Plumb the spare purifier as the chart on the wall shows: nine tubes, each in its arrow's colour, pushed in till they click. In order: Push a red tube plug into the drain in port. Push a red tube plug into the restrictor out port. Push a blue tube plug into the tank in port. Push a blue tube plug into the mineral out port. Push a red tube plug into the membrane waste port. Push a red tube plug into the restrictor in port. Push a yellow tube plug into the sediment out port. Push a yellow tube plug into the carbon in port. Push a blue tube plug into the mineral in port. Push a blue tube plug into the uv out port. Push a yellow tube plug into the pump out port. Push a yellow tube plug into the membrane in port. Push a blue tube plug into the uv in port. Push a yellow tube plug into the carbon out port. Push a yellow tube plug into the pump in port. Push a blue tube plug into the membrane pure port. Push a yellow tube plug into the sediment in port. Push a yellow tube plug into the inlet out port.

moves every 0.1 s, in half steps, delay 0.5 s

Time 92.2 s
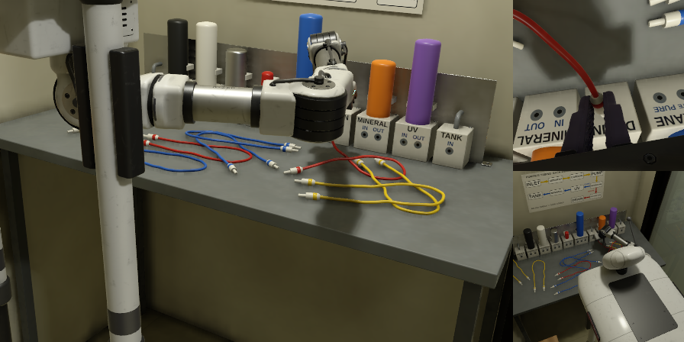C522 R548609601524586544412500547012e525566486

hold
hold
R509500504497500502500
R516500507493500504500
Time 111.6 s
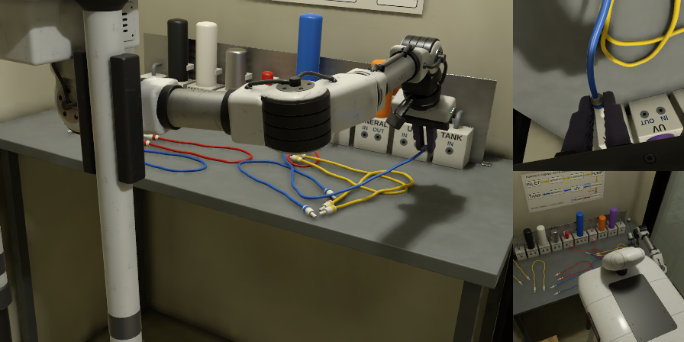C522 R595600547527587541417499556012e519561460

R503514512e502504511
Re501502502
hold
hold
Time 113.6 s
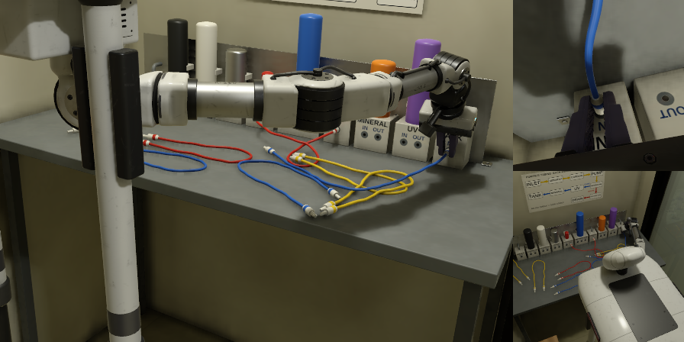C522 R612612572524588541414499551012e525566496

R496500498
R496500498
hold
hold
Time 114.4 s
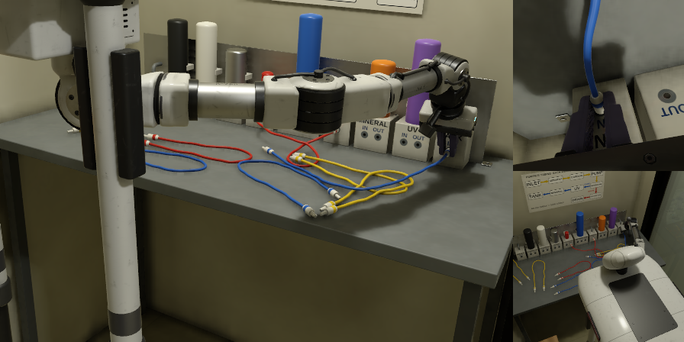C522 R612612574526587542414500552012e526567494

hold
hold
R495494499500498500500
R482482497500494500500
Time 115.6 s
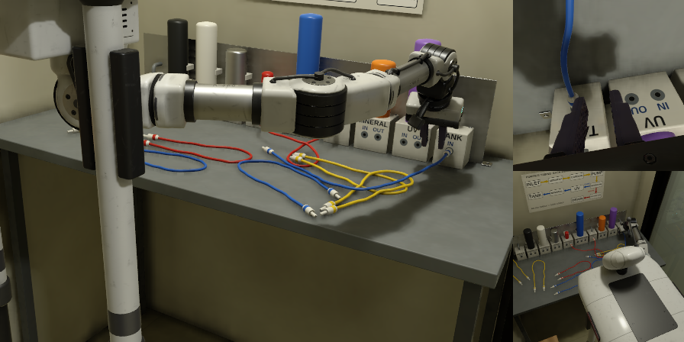C522 R597607574519587546408500538025e525565481

R365500520500458500500
R366500522498458501500e498508492
R365500520499456503500e499508498
R365500520499456503500e501510506
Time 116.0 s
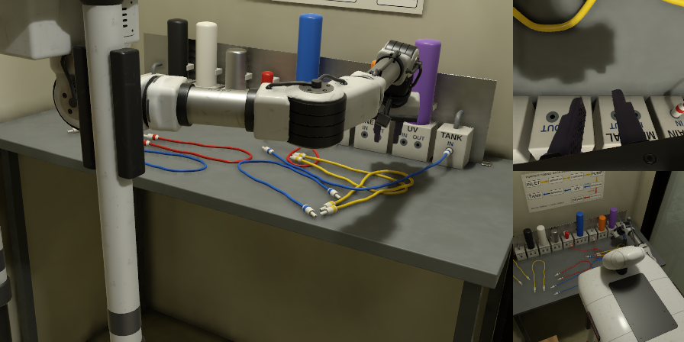C522 R570607578505587550400500510030e523566470

R371502519501460502500e502506508
R383502519501462502500
R409504515500470500500
R439508511500480500500
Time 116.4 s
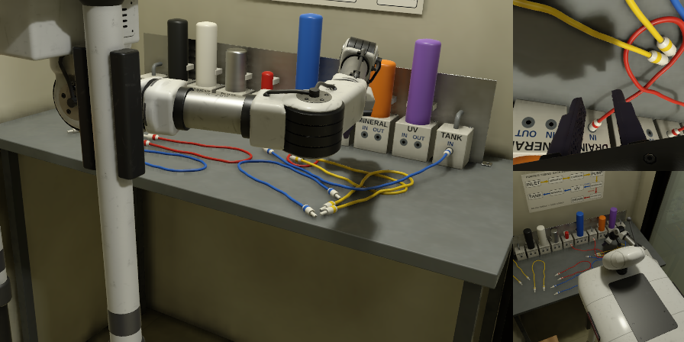C522 R542607582490587549402500480030e522568467

R467510508
hold
hold
hold
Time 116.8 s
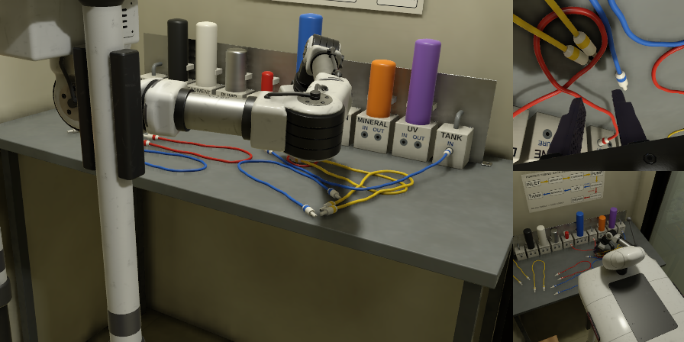C522 R519607585478587545411500455030e523570470

hold
R493522504500494500496
R488542507500490500500e501518513
R487550513e501520513
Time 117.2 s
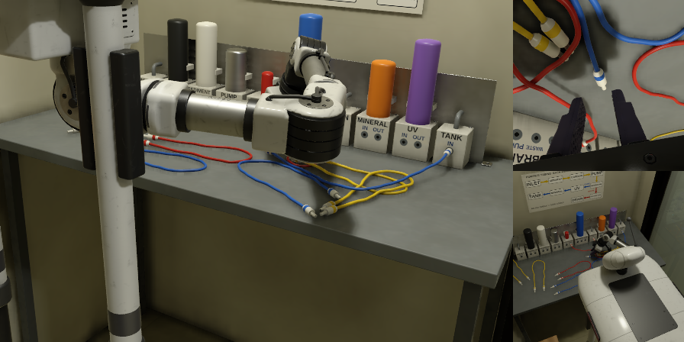C522 R514609586476587544412500452030e523571471

R489544516500496500500e501520513
R491538512e501516513
R497528507
R499514503
hold
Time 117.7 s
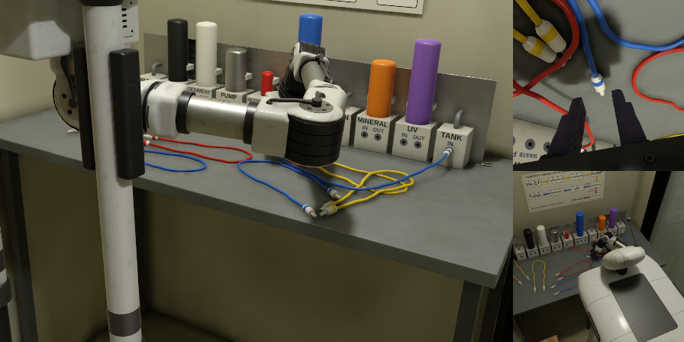C522 R513613587474587543414500449030e523573472

R500502500500502500474
hold
R501502502500500500500
hold
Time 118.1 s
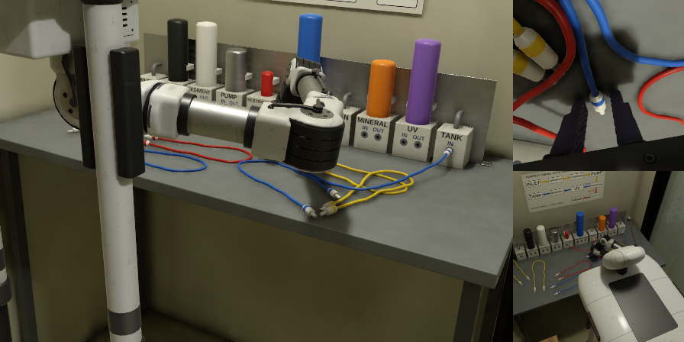C522 R512621589474587542415500447026e523576475

hold
hold
R500488500
R503472501500502500500
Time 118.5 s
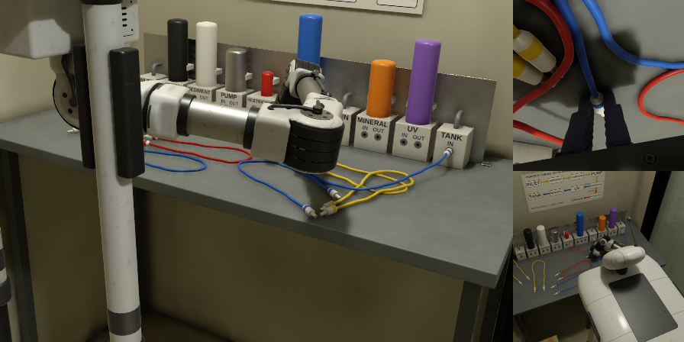C522 R511621589474587542415500448012e523576475

R512446500500506500500
R528432500500514500500e502464496
R559434497500530500500e500458488
R588450499500546500500
R611472499500558500500e498466485
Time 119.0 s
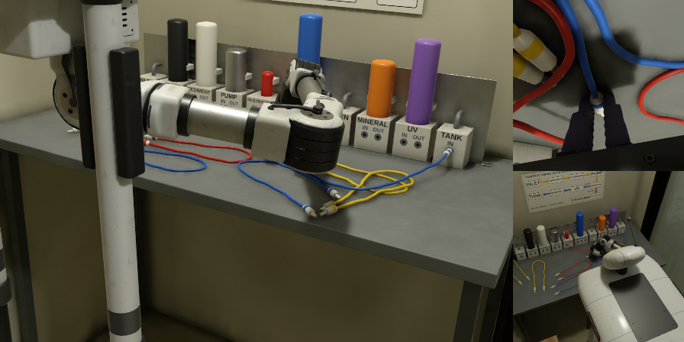C522 R512620590474587542415500447012e523575475

R623490499500564500500e498474489
R629498497500568500500e499472498
R630500495499568498500e500474504
R626504497501566497500e503478517
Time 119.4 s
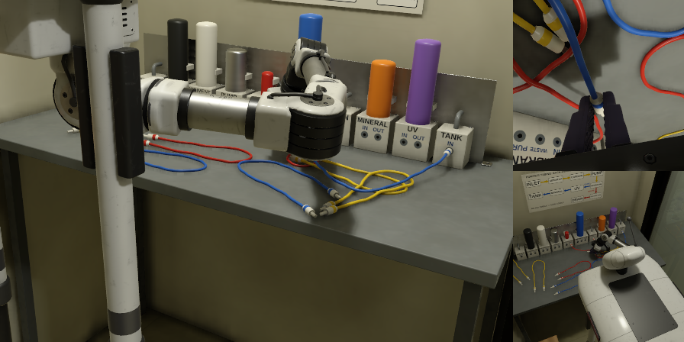C522 R520607589481587546408500461012e523568473

R621508500501564497500e506484529
R600526503499552498500e506496534
R575538509499536498500e505504532
R543538509500520500500
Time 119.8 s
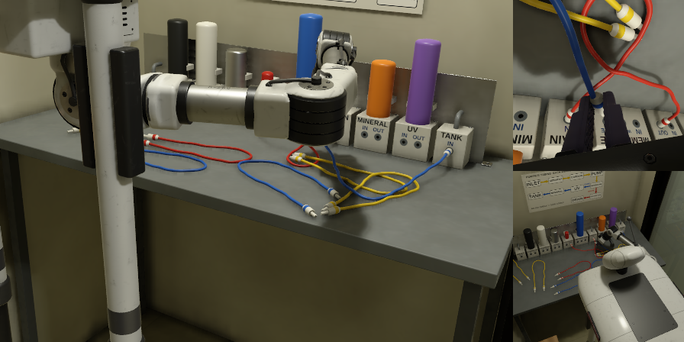C522 R546605589502587549400499507012e523562473

R519530508500508500500
R505516504
hold
R498502501
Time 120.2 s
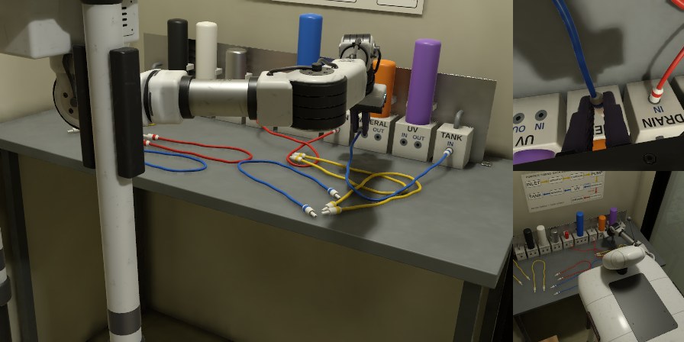C522 R569608589522587544411500546012e524561479

hold
hold
hold
R502500503
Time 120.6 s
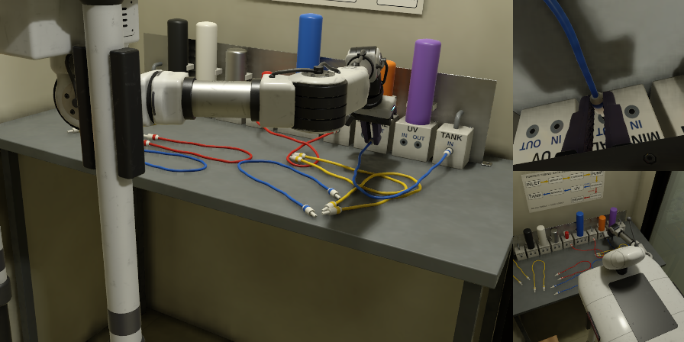C522 R573613590525587543414500551012e525563481

R504500507
R506500510
R506500510
R508500514
R510500517
R515502526
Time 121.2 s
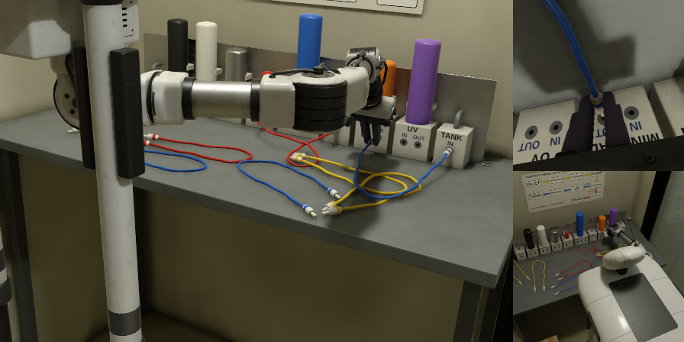C522 R573613591525587543414500551012e525563482

R518502531
R518502531
R521502534
R519502531506502494500
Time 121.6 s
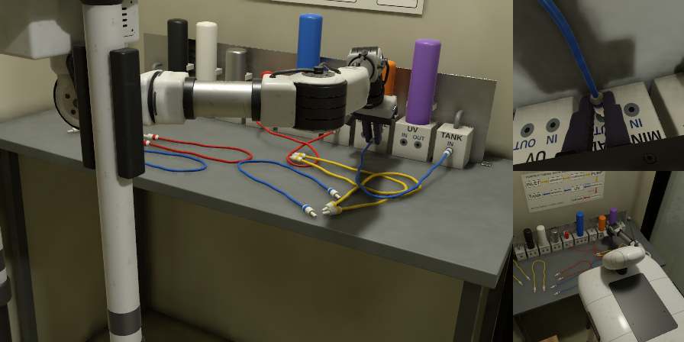C522 R574613593525587543414500551012e525563485

R514502524
R506502510e500496493
R499500498
R498500497
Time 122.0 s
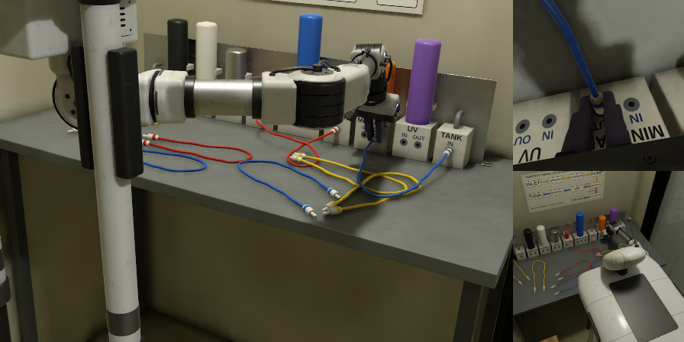C522 R576613595523588541414499551012e525564490

R498500497
hold
hold
R498500497500500500513
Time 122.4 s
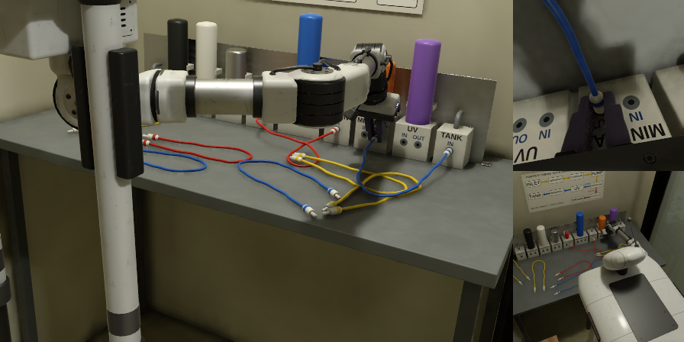C522 R576613596524588541414500551012e525563488

hold
R498500497
hold
hold
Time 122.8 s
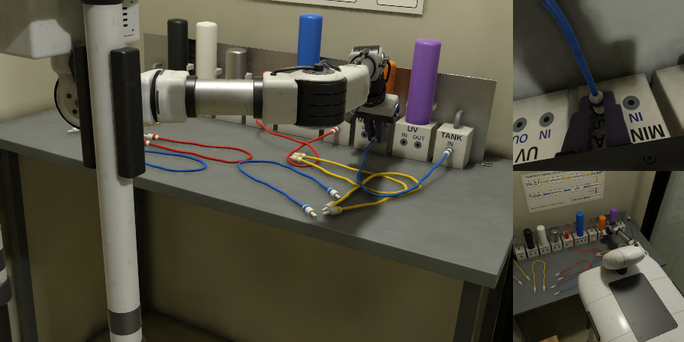C522 R576613596526587543414500551012e525563487

hold
R493492500500498500500
R481478495500494500500
R453472495500484500500
R419474502500470500500e497492472
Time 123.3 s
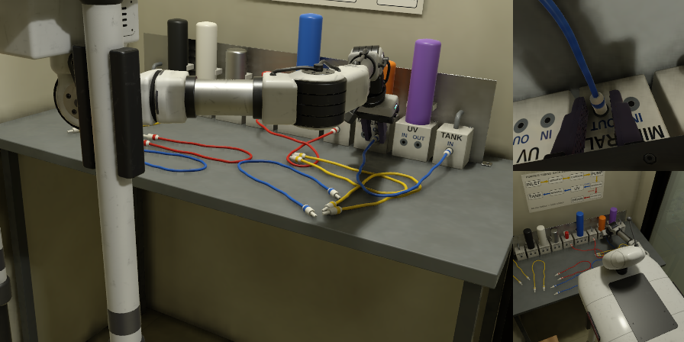C522 R576613595526587542414500551025e525563487

R390482507501458502505e497498472
R374490512501452502500e497504476
R367498515500450500500e498508485
R363500517500448500500e500514496
R362502515500446500500e501516506
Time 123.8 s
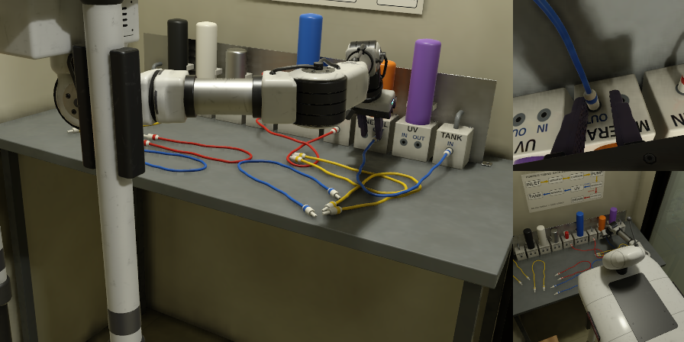C522 R569609595522587544410500544025e525561483

R362498515501446502500e504512514
R360500516499446503500e504510523
R363502517499448503500e506512534
R363500517500448500500e505510539
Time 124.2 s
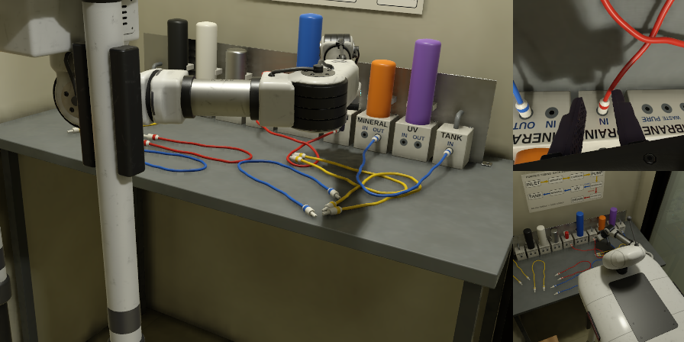C522 R543607597507587549401501512030e524563479

R365500516500448500500e505508551
R363498517498448501500e503508563
R363500517499448503500e502508569
R365500516501448502500
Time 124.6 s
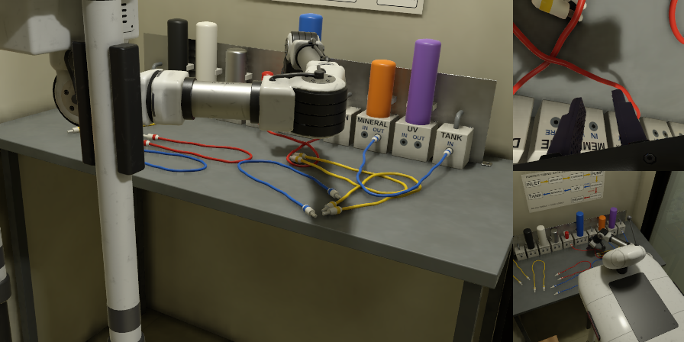C522 R514607600487587548404500473030e525565483

R364500514500448500500
R369500515500450500500e487506592
R378502515500454500500e481502593
R404506511501462502500e481506574
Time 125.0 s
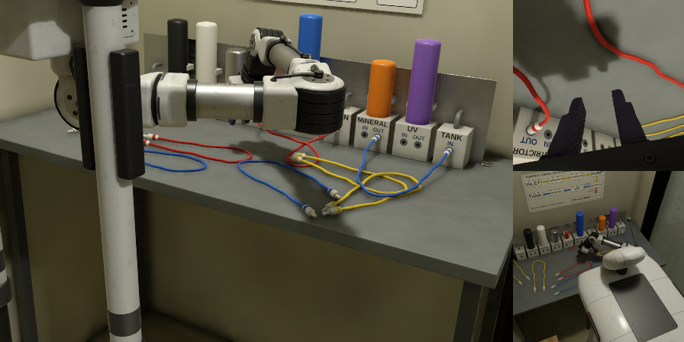C522 R485607604470587540420500440030e526566496

R437512507501476502500
R468508505500488500500
R488504503500496500500
hold
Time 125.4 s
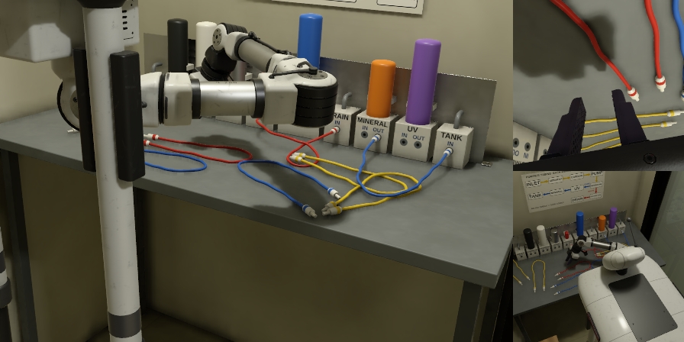C522 R458607607458587526447500415030e523567514

hold
hold
hold
R488520496500494500496
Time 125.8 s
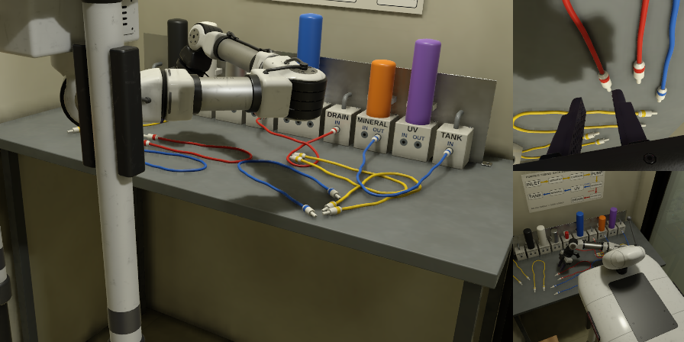C522 R446609609454587520461500408030e521569521

R478540494500488500500
R473548498500488500500
R479544503e493516516
R485536502500498500500
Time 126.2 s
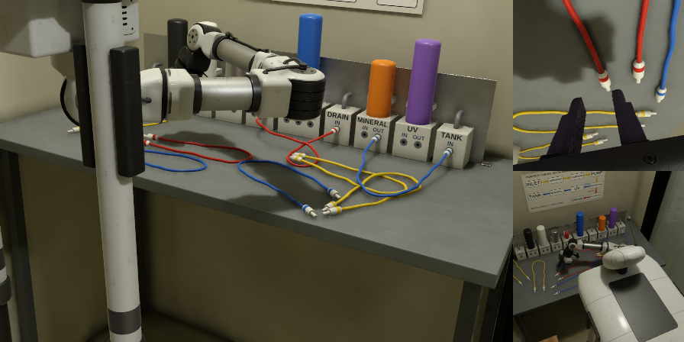C522 R446609609454587519461500408030e521569522

R494528501
hold
R498506501
R500500500
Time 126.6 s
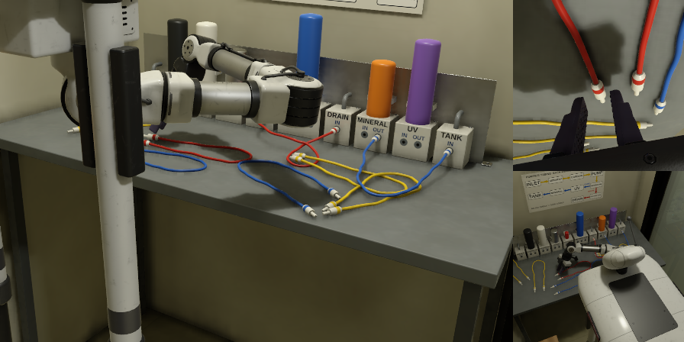C522 R441618608453587516468500405026e520574524

R500500500500500500474
hold
hold
hold
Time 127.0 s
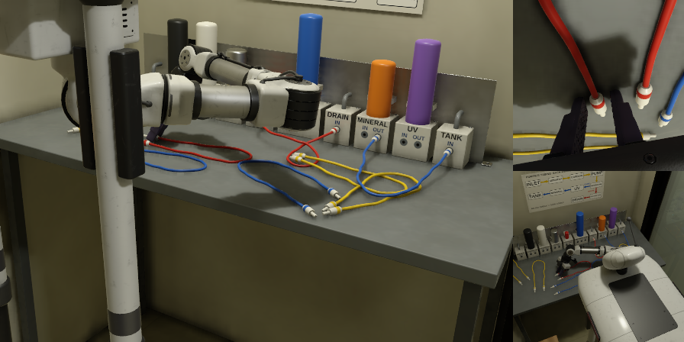C522 R440621609453587516468500405026e519575525

hold
hold
hold
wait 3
R500484500
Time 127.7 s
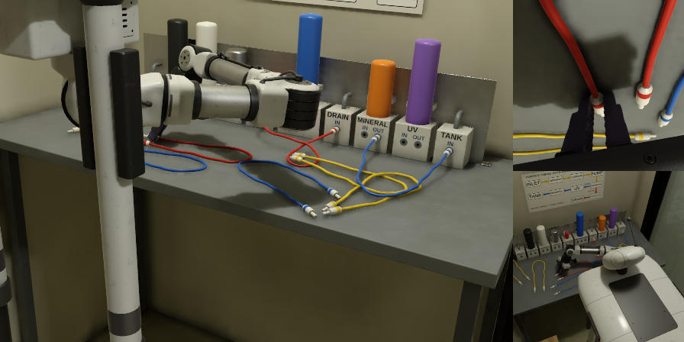C522 R440621609453587516468500405012e519576525

R503466501500502500500
R514442501500508500500e507464491
R532428502500518500500
R563424504500538500500
R590432507500554500500
R610454509500566500500e519456423
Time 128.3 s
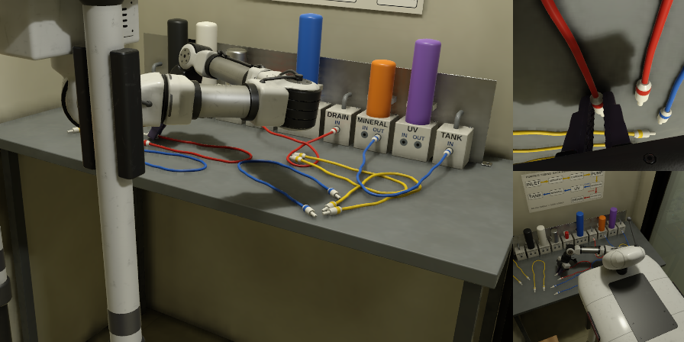C522 R440618609453587516467500406012e519574525

R617478509500572500500e514462426
R621496507500574500500e511470428
R621502507500574500500e506474440
R622500509500574500500e502468452
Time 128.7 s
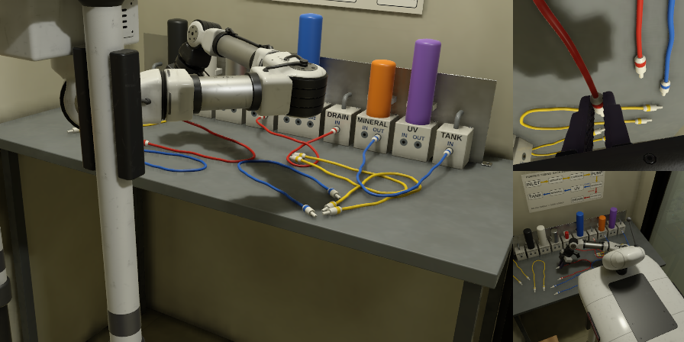C522 R452603609458587528445500417012e523565516

R622500509500574500500e498466466
R622502509500574500500e497468476
R622500509500574500500
R623510510499572498500
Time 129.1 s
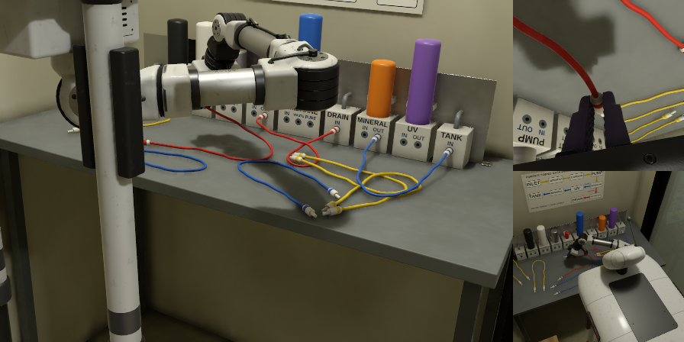C522 R477601611477587545411500455012e525559502

R619524513499570498500
R601544517499558498500e499504526
R577556519502544499500e500512531
R546550514502524499500
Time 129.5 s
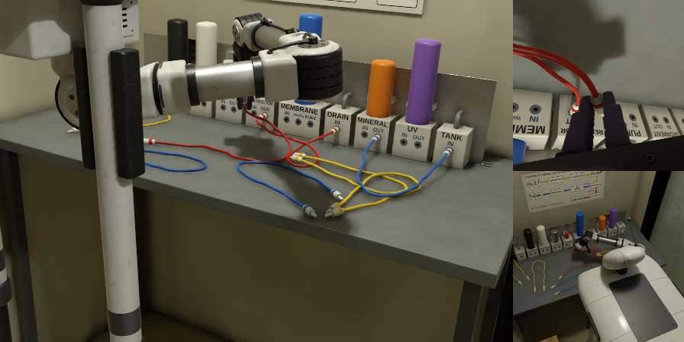C522 R499601613500587550400499500012e525554497

R518534510500510500500
R503518505
hold
hold
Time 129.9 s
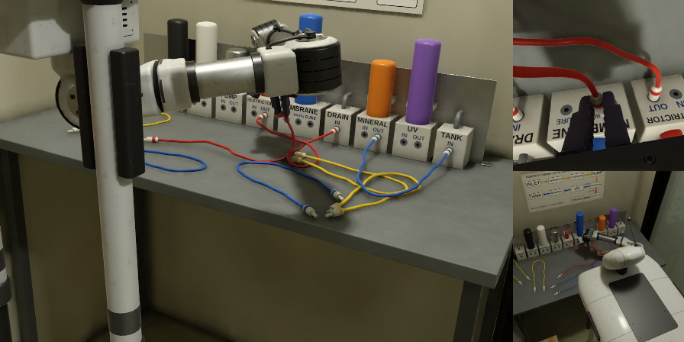C522 R524608616524587544412500547012e524553501

hold
hold
hold
R502500503
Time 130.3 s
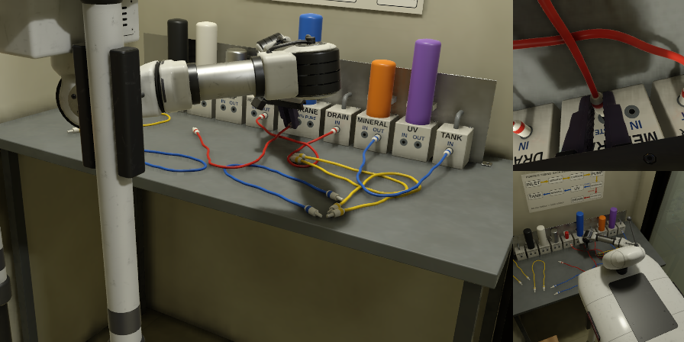C522 R527613617526587543414500552012e524555503

R502500508
R504500511
R507500512
R508500514
R510500517
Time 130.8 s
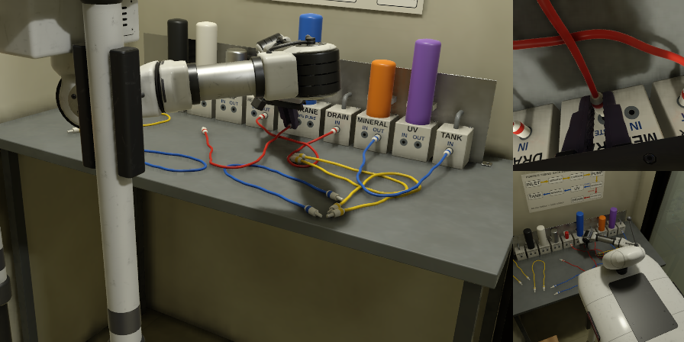C522 R527613617525587543414500551012e524555503

R514500524
R518500531
R518500531
R521500534e496502521
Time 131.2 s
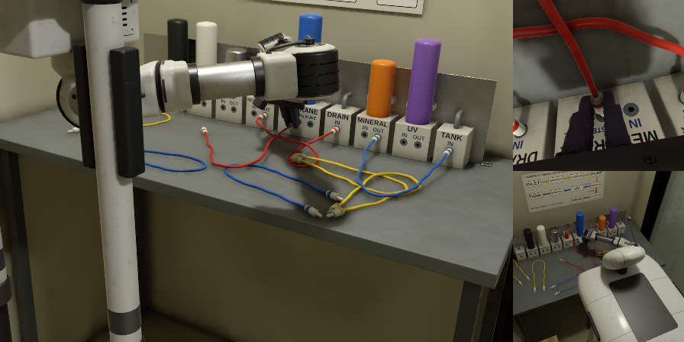C522 R528613620525587543414500551012e524556505

Re497498511
hold
R506500510
R499500498
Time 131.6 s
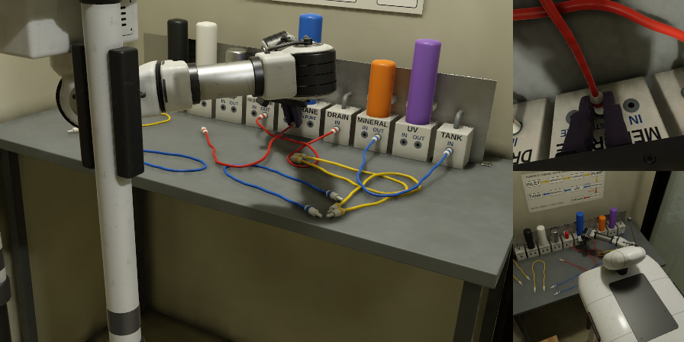C522 R529613622524588540414500551012e524557509

R497500495
hold
hold
R498500497500500500513
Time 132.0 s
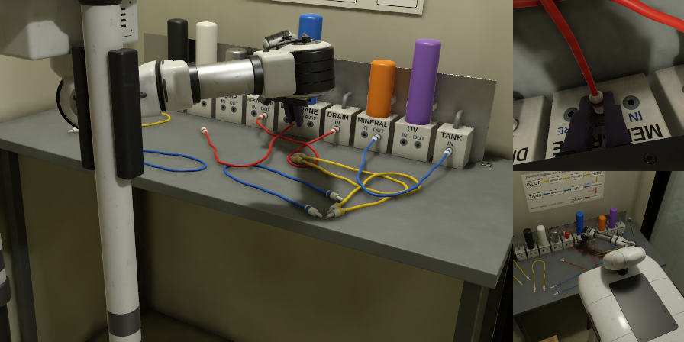C522 R530613623524589540414500551012e523556510

hold
hold
hold
R497498499
R486486497500496500500
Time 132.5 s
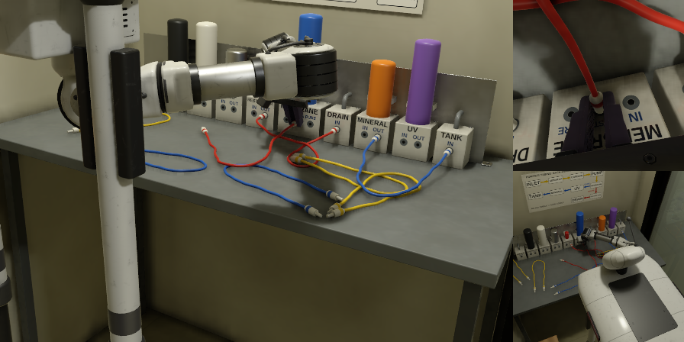C522 R530613623526587543414500551012e524556508

R470474492500490500500
R438470490500478500500e500484488
R408476494500464500505e500484488
R384486497500454500500e500494496
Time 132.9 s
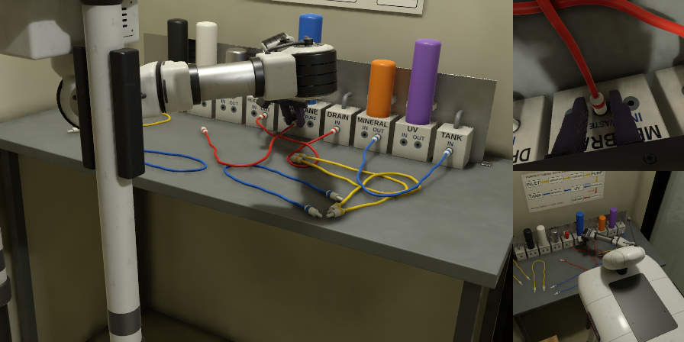C522 R529613622526587543414500551025e524556507

R372494500498448501500e500506507
R366500501498446501500e499508517
R367500500500446500500e497506523
R375502502501448502500e496508528
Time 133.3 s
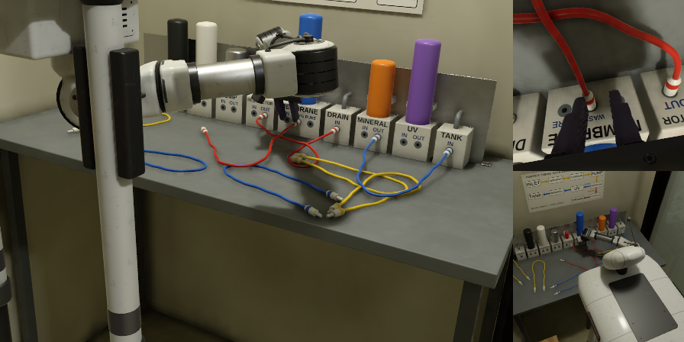C522 R520608621521586546409500541025e524553505

R392504502501456502500
R423508504500470500500
R455510503498482501500
R482508501
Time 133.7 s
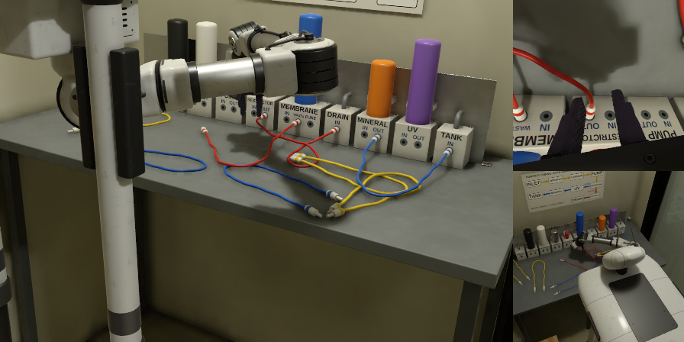C522 R493607621503587550400501505030e524554508

R496504500
hold
hold
R498518501500496500496
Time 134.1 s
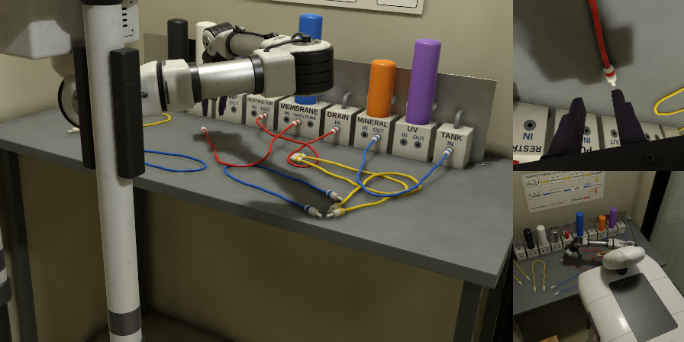C522 R475608621490587549402501479030e523556513

R494538506
R493548511500496500500
R493546516e498518515
R496536512
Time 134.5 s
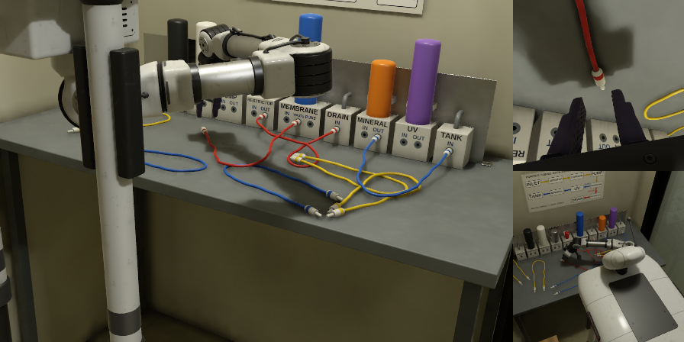C522 R472609622488587548403500476030e523557514

R497526507
R499514503
hold
hold
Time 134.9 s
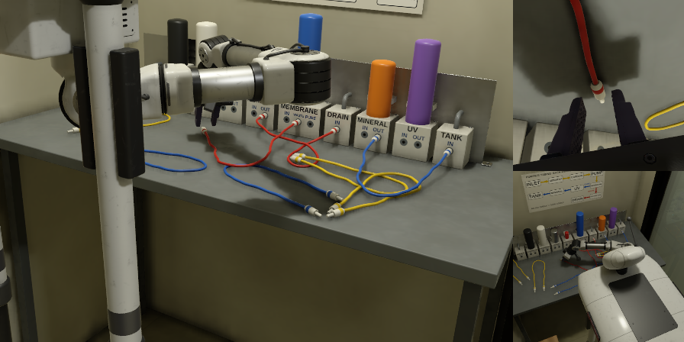C522 R471618624486587548404500473026e522562516

R500500500500500500474
hold
hold
hold
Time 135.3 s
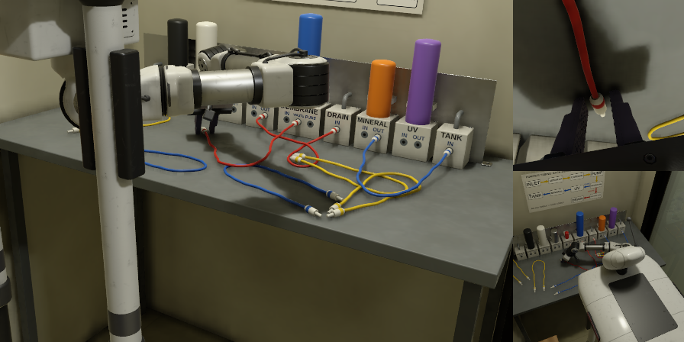C522 R471621624487587548404500473026e522563518

hold
hold
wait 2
R500482500
R503462501500502500500
